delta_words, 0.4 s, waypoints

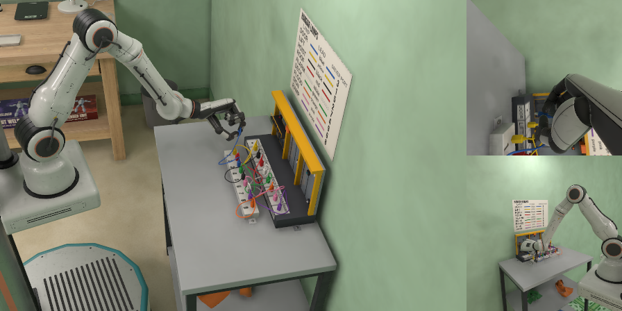R 79 1138 1449, 72 62 -32, 58 -26 78, 0, tips 25 51 154, 27 79 157, 9 64 89, -15 61 79, -31 60 72. Base. Camera 2033, 3 65 76, 100 -4 0

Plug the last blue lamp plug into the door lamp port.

R right 48 up 15 away 9 tipnear 15 cw 12 open 1t502513494i502487492m500499501r500501500l501499500 B500500500
